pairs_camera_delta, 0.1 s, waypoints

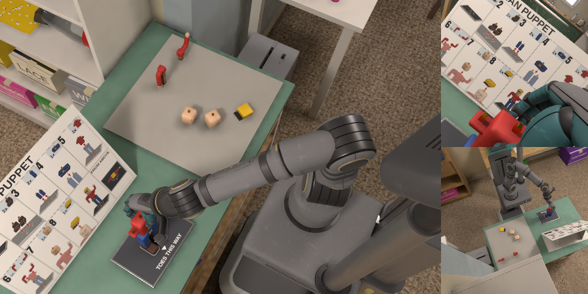R -184 167 1026, -13 58 81, -86 -47 20, 27, tips 12 21 104, 17 60 105, 3 60 105. Base. Camera 1198, 3 -45 -89

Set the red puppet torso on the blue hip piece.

position x=+0 y=+4 z=+7 rotation rx=+0.7 ry=+0.4 rz=+0.4 grip=-14 thumb thumb_x=+2 thumb_y=+19 thumb_z=-6 index index_x=+0 index_y=-12 index_z=-3 middle middle_x=+0 middle_y=-6 middle_z=-2 | base forward=+1 left=+0 turn_left=-0.1
